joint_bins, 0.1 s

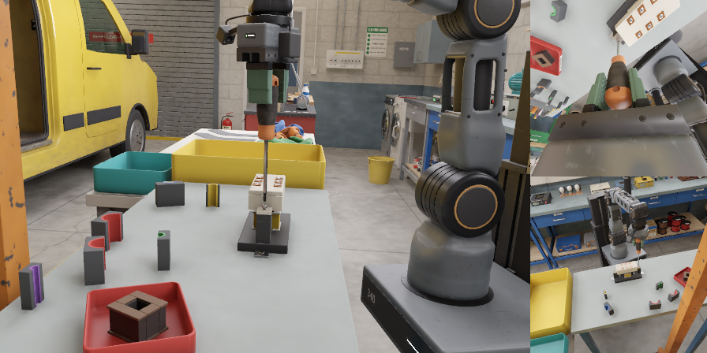R joints 1 -5 94 0 92 42, 403 -8 258, -2 0 -100, -69 -72 1, 31. Torso joints 375. Base. Camera 535 723 298, -17 -96 -22, -98 17 4

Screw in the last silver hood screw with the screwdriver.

127 128 128 127 128 87 0 128 128 128 128
